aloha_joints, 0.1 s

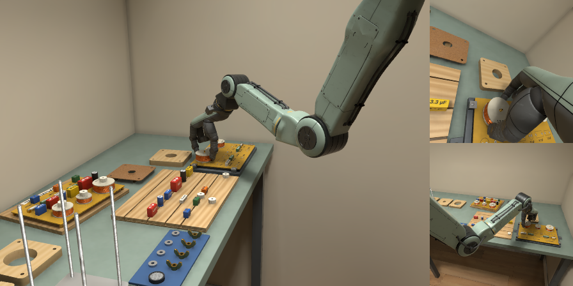R joints 30 19 89 5 -72 -9, 634 -284 52, -1 0 -100, 93 -37 -1, 36, tips 20 19 149, 19 93 150, 8 54 76, -14 51 67. Torso joints 669. Camera 57 906 503, 39 -87 -30, -91 -41 -1
[0.532, 0.329, 1.561, 0.092, -1.255, -0.149, 0.31, 0.020, 0.019, 0.149, 0.019, 0.093, 0.150, 0.008, 0.054, 0.076, -0.014, 0.051, 0.067, 0.669]

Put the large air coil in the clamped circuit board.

[0.532, 0.327, 1.559, 0.092, -1.250, -0.150, 0.18, 0.021, 0.030, 0.148, 0.020, 0.082, 0.149, 0.008, 0.054, 0.076, -0.014, 0.052, 0.067, 0.670]
